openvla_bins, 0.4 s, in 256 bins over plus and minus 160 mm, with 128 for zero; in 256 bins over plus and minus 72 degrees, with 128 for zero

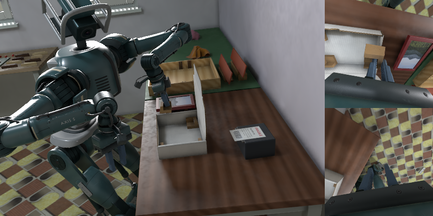R -139 174 1014, 11 89 45, -72 39 -58, 32. L 20 -25 1417, 33 77 54, 3 -58 81, 14. Base. Camera 747, -12 -88 -46

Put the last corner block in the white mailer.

128 128 128 128 128 128 74 124 143 121 127 123 124 27 128 128 128
